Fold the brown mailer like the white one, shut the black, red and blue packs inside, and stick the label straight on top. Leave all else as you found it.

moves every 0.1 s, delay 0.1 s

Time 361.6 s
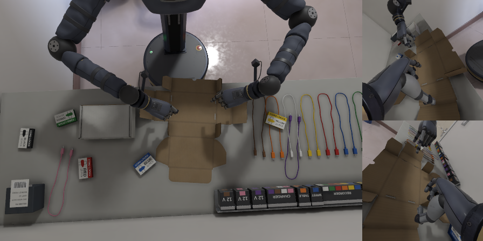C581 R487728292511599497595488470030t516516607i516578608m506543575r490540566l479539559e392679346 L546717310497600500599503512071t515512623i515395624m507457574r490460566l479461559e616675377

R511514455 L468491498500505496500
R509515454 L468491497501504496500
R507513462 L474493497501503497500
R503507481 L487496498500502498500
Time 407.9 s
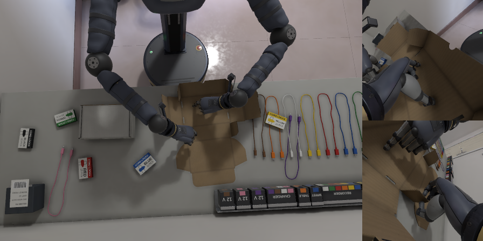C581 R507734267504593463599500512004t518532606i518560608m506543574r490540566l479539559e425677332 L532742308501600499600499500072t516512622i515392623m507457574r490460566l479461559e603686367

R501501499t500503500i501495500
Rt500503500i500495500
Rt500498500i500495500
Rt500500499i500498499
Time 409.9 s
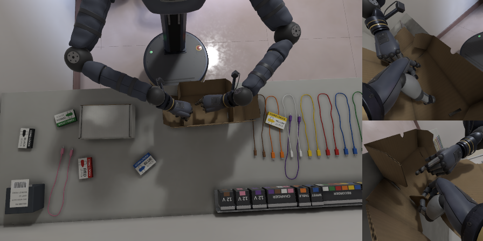C581 R504734293505593462599499512000t517538606i519551608m506544563r490542556l478541551e407675336 L538732310495600501600505502067t518509623i514396624m507457574r490460566l479461559e610682373

L547493506502495517500
L548496506502495517500t499501500
L543496505502495516500
L527497503501497510500
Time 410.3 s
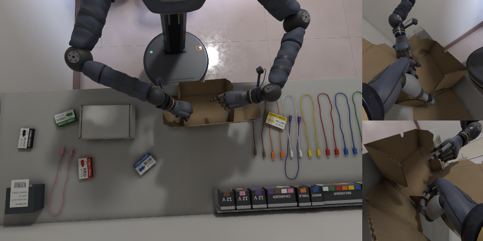C581 R504734293505593462599500512000t517538606i519551608m506545563r490543556l478542551e407675336 L557728313471596501595529509071t516512623i515394624m507457574r490460566l479461559e619684386

L510500501
hold
hold
hold
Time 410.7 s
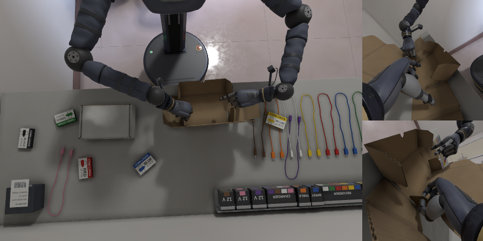C581 R504734293505593462599499512000t517538606i519551608m506545563r490543556l478542551e407675336 L561728313465594501593534511071t515512623i515394624m507457574r490460566l479461559e619684388

hold
hold
L499502499
hold
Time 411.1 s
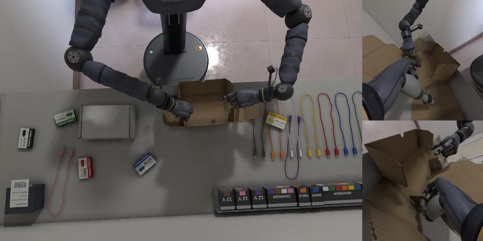C581 R504734293505593462599500512000t517538606i519551608m506545563r490543556l478542551e407675336 L561728313466594501593534511071t515512623i515394624m507457574r490460566l479461559e619684387

Rt503519489i505481485
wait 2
Lt505497501i500497499m499500501
Lt533476502i502487494m499501515r500501505l500500501
Lt556446489i506478488m497471545r498491535l499500516
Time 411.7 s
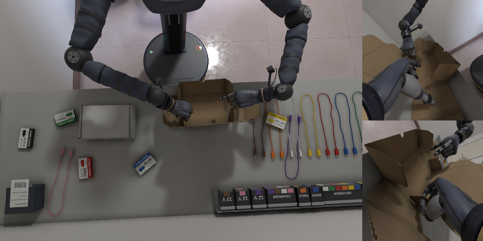C581 R504734293505593462599500512000t517538606i519551608m506545563r490543556l478542551e407675336 L561728313466594501593534511068t525507625i516391622m506458578r490460567l479461560e619684387

Lt553420469i509468477m498419544r493448554l492479540
Lt517411453i509475480m499398514r492404531l483435537
Lt487432460i506484486m501422487r494405496l481420510
Lt476463479i503493493l487443490
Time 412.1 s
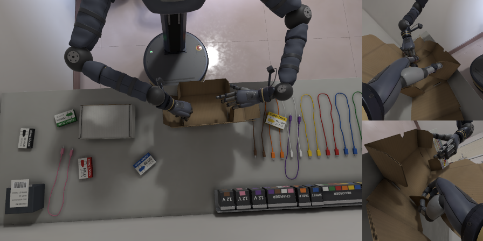C581 R504734293505593462599500512000t517538606i519551608m506545563r490543556l478542551e407675336 L561728313466594501593534511038t578420587i525364605m504370620r483391620l467422606e619684387

Li501495495m500489490l496474483
Lt492496499m500493493r500495495l500491492
Li500500499r500498498l500495495
Lt498499500i500500499
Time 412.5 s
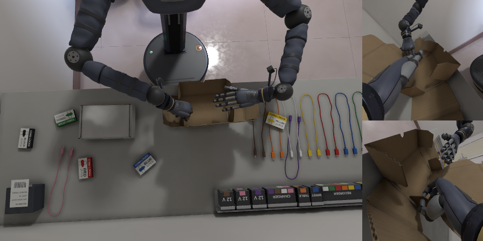C581 R504734293505593462599500512000t517538606i519551608m506545563r490543556l478542551e407675336 L561728313466594501593534511028t556397575i526359600m504348603r482356598l460378586e619684387

Li500498497l500499499
Rt503518490i505481484 L500502505501500502500t500500499e503497504
R499505499 L501508522503502506500t500500499
L501514537504503509500
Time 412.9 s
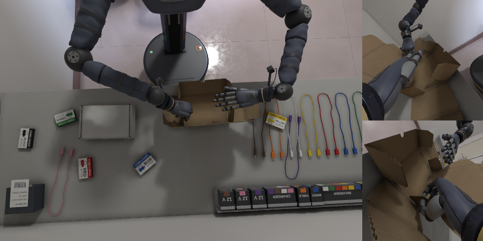C581 R504734293505593463599500512000t517537606i519551608m506545563r490543556l478542551e407675336 L561729315464593502593536511029t555396575i526357598m504347602r482355598l460377585e620684390

R499505500 L500519541504504509500
L500521533504503508500
L500524518
L500522502501501502500
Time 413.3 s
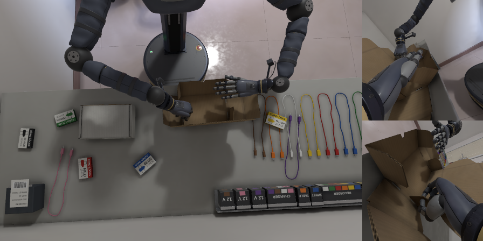C581 R504735294505593462599500512000t517537606i519551608m506545563r490543556l478542551e407675337 L560737331453588509588546509029t555396574i526357597m504347602r482355598l460377585e622687399

L501513488
L501506479
L502504475e489505479
L502505476500499499500e490503480
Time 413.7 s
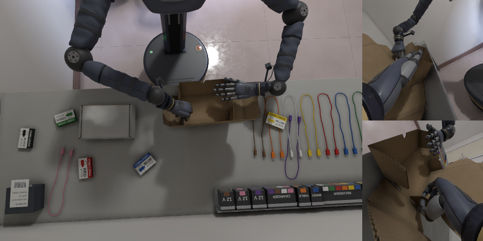C581 R504735294505593462599500512000t517537606i519551608m506545563r490543556l478542551e407675337 L561741326452587509588548508030t556396574i527357597m504347602r482355598l460377585e618691392

L502506479498498499500t502501501e492503486
L502507481496497499500
L502508482495497499500t498501503
L502509483494497498500
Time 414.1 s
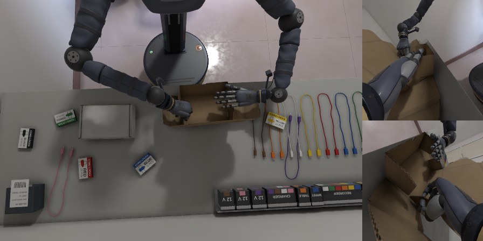C581 R504735294505592462599500512000t517537606i519551608m506545563r490543556l478542551e407675337 L562741317452587505587548509030t561397571i526357597m504347602r482355598l460377585e615692387

L502510483495497498500t496500504
L501511485496498498500t494500505
L500510490t496501505
R499504498i505481483 L500508495
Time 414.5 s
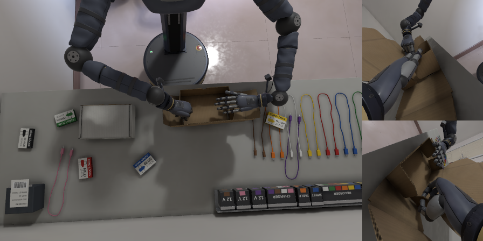C581 R504735294505593462599500512000t517537606i519551608m506545563r490543556l478542551e407675337 L562743310452588498587548509027t553394573i526357597m504347602r482355598l460377585e613693384

Lt499502505
Lt501503504
Lt501503504
hold
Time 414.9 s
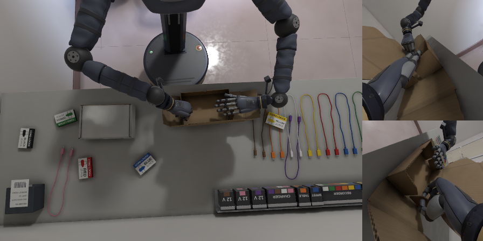C581 R504735294505593462599500512000t517537606i519551608m506545563r490543556l478542551e407675337 L562743309452588498588548509028t553395575i526357597m504347602r482355598l460377585e612693384

L500507501500500499500
L499509504503502499500t503502502
L497511507506504500500t506503502
L496513507509505500500t507504502
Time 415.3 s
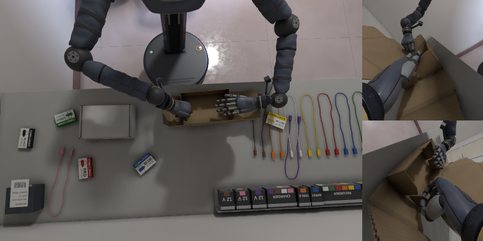C581 R504735294505593462599500512000t517537606i519551608m506545563r490543556l478542551e407675337 L562744310452588501587548509027t550394575i526357597m504347602r482355598l460377585e611693382

Rt501512494i503486489 L496514507510506500500t505504503
Rt500503499i501496498 L498514505t506504503l500501501
Rt500499500i500501500 Lt507505503
Rt500497500i499503500 Ll499503503
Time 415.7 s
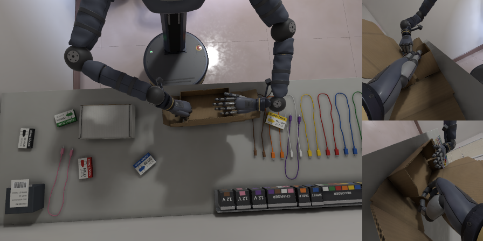C581 R504735294505593462599500512000t517537606i520551608m506545563r490543556l478542551e407676337 L560743312451586512587549508028t553395574i526357597m504347602r482355598l461375583e609694379

Rt500496501i499504500 Lt507505503l499503503
Rt500494501i499507500m500500501r500499501l500500501 Lt505504504l499503503
Rt500495500i499509500m500498504r500498504l501498503 Lt506504504
R501501499t500498500m500499506r500499503l500499503 Lt504504504l499503503
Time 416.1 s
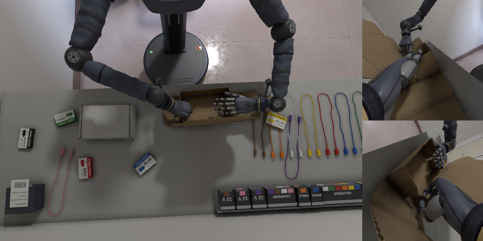C581 R504735294505593463599500512004t517532607i518557608m506545563r490543556l478542551e407676337 L560743312451586512587549508029t556396573i526357597m504347602r482355598l461377584e609694379

Rm500500506r500498506l501498505 Lt504505505
Rt500501500m500500506r500499504 Lt505505505l498502503
R500496498502500500500t500494501i499506500m500498508r500500504l500500503 Lt503505505
R498476500506501500500t500492500i499507500m499498509r500500502l500500502 Ll498502503
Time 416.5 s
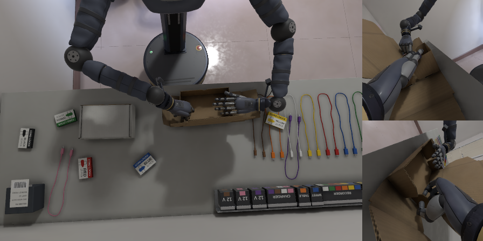C581 R504734294505593463599500512008t517530607i518564608m507543571r490541563l479539557e407675337 L560743312451586512587549508030t558397574i526357597m504347602r482355598l460377585e608694379

R496456501509501499500t500495500i500504500m499500507r500500502l500500502e494477497 Lt502504505l499502502
R494447503512500497500t499492500i499509500m500501501r500500502e490474499 Lt499502505
R492452504514500494500t497486506i498514506r500500502
R488465503515499492500m500501498l501500501 Lt503505505
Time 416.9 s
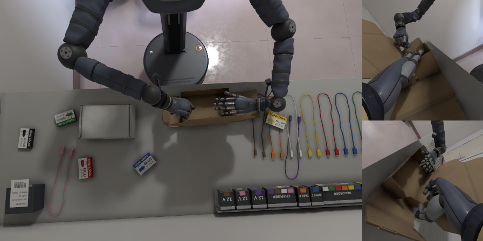C581 R502717296508597475599495511021t517522607i517572608m506543576r490541565l478539559e403666336 L560743312451586512587549508029t555396574i526357597m504347602r482355598l460377585e609694379

R485476502516498490500r500499501 Lt504505505
R483482501516498489500t499497502m500500499 Lt505505505l499502502
R486485501514498490500 Lt505504503
R493492500509499494500t501500500 Lt505504503l499502503
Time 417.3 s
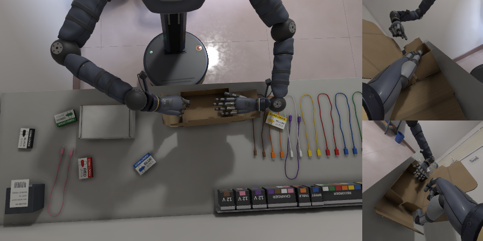C581 R495706298522597497597478510038t514511613i515582614m506544574r490540566l479539560e397669340 L560743312450586512587549508029t555396575i526357597m504347602r482355598l460378585e609694379

Rt501500500 Lt505505504l499502503
R501502498 Ll499502503
R501502498500500500500 Lt505504503
Lt504504503l499503503
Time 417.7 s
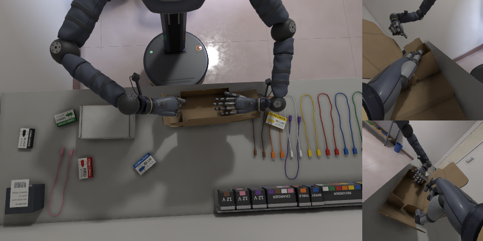C581 R494704299526597502596474510037t515511613i515582614m506544574r490540566l479539560e397670340 L560743312450586511587549508030t556397575i526357597m504347602r482355598l460377585e609693379

Ll499504505
L501516503503500498500
Ll498502502
R502502497 Lt502503504l498503503
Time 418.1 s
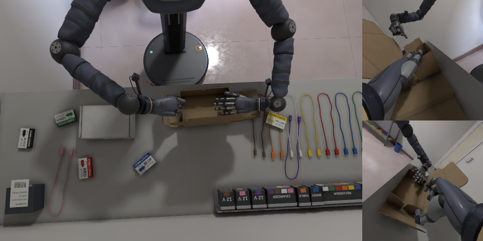C581 R494704299526596502596474510037t515511613i515582614m506544574r490540566l479539560e397670340 L560743312451586511587549508030t557397574i526357597m504347602r482355598l461378587e609693379

hold
R502502497 Ll498502502
Lt503503504l498502501
Lt502503504
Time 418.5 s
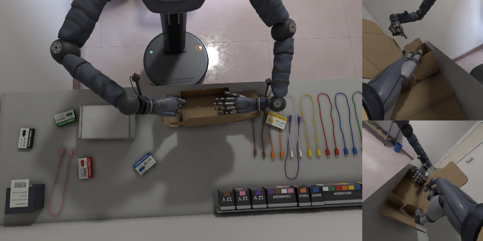C581 R494705299526596502596474510037t515511613i515582614m506544574r490540566l479539560e398670340 L560743312451586511587549508029t556396574i526357597m504347602r482355598l460378587e609693379

Lt503503504l499500499
Lt502504505
Lt503505505
Ri500501501 Lt504504504
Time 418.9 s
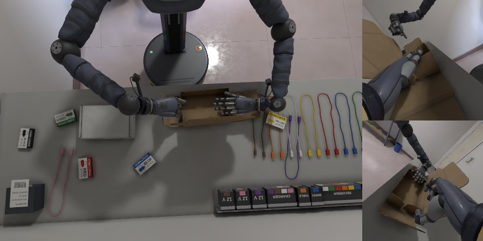C581 R494705299526596502596474510037t515511613i515582614m506544574r490540566l479539560e398670340 L560744312451586512587549508029t555396574i526357597m504347602r482355598l460377584e609694379

Rt501496504i500506506m500500509r500500503l500499501
Rt501489509i502514510m499508529r499499520l501496510
Rt499482510i504519509m498536547r497521548l499507535
Rt498483505i505513504m498559540r495556551l495538547 Lt504505504
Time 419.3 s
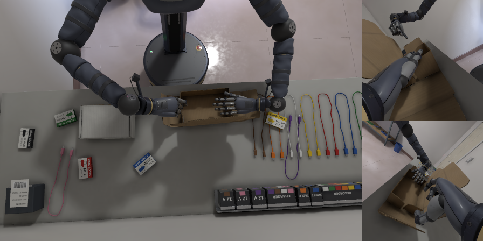C581 R494705299526596502596474510052t516503620i516594623m505546594r490538579l480536566e398670340 L560744312451586512587549508029t556396574i526357597m504347602r482355598l460377584e608694379

Rt501489501i503505501m499553521r498561533l491566531 Lt504505505
Rt500495499i502503500m499529504l493557508 Lt505505504
Rm500511499r502518499l498531494 Lt504504505
Rr501510499l500510495
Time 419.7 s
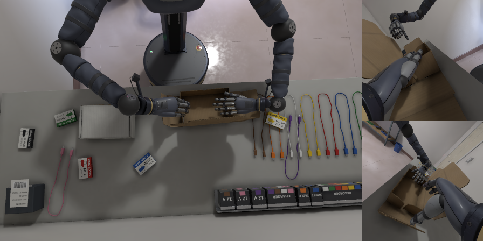C581 R494705299526596502596474510096t516488623i520605625m504603626r487599623l471599605e398670340 L560743312451586512587549508029t556396574i526357597m504347602r482355598l460377584e608694379

Lt503504504
Lt504505504
R497502497500500499500t500507501i501493500m500492500r500492499l501494503 Lt504505505
R489504496501500496500t500511501i501488500m500487500r500488500l501491505 Lt504505505l499501503
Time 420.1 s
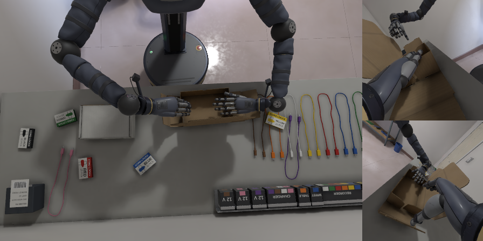C581 R494705299526596502596474510096t515488623i521604625m504606625r488606622l472604602e397670340 L560743312451586512587549508029t555396574i526357597m504347602r482355598l460377584e608694379

R481506495501500494500t500514501i500487500m500488500
R478508494501500493500t500512500i500488500m500488500r500488500l500493503
R479508494501500493500t500512500i500494500m500489500r500489500l500492503 Lt503504504
R481508494501500493500t500505500i500494500m500495500r500490500l500492502e488508511 Ll500503503
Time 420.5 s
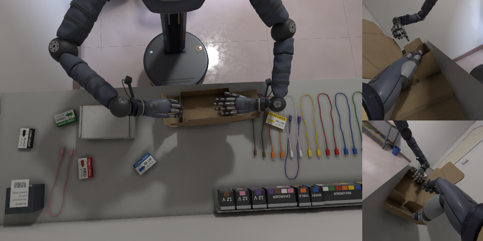C581 R485707297536593503593464509066t515506624i521587625m504588625r488588622l472592608e392675345 L560743312451586512587549508030t555397575i526357597m504347602r482355598l460376584e609693379

R480508494501500493500t500505500i500496500m500495500r500496500l500493501
R480508494501500493500t500508500i500495500m500499500r500498500 Lt504503503
R479508494501500493500t500501500i500499500m500498500 Ll499502502
R480508494501500493500t500507500i500496500m500497500
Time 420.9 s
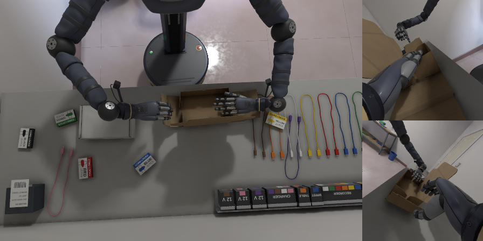C581 R477710295546589504588454509055t515513624i521582625m504584625r488584622l472585609e387679350 L560743312451586512587549508029t556396574i526357597m504347602r482355598l461377585e609694379

R480509494501500494500t500498500i500501500m500499500 Lt503504504l499502503
R482510494501500494500t500498500
R485513495501500494500 Ll498502503
R490518496501500494500 Ll498501502
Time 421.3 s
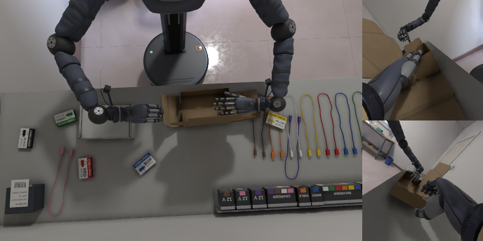C581 R469713294554584505583445508056t515511625i521583625m504583625r488584622l472585609e385684353 L560743312451586511587549508029t555396575i526357597m504347602r482355598l461377585e609694379

R496522497501500495500e503510503 Ll498502502
R501523497501500496500 Lt503504503
R506522498501500497500
R511521499501500497500 Lt502503504
